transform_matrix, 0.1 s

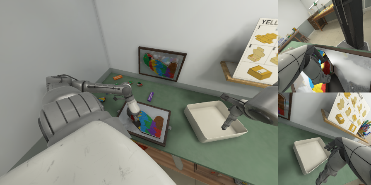R 561 -24 305, 0 0 -100, 100 0 0, 104, tips 9 -10 133, 25 112 135, 7 113 135, -11 113 131. L 312 373 50, 0 0 -100, 8 100 0, 29, tips 13 -18 134, 16 -77 135, 7 -48 70, -11 -46 62. Base. Head 50 47. Camera 106 63 719, 44 52 -73, 77 -64 0
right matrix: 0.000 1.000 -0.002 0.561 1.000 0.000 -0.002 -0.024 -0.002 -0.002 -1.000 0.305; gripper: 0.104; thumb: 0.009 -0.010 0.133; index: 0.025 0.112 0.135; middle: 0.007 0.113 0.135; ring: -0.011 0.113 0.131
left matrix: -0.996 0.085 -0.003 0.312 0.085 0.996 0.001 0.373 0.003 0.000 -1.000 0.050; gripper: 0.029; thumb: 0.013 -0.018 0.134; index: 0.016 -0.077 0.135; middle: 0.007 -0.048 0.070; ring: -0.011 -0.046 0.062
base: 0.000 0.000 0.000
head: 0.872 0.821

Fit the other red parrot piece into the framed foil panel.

left matrix: -0.996 0.085 -0.003 0.312 0.085 0.996 0.000 0.374 0.003 0.000 -1.000 0.042; gripper: 0.014; thumb: 0.012 -0.026 0.133; index: 0.017 -0.070 0.134; ring: -0.011 -0.045 0.062
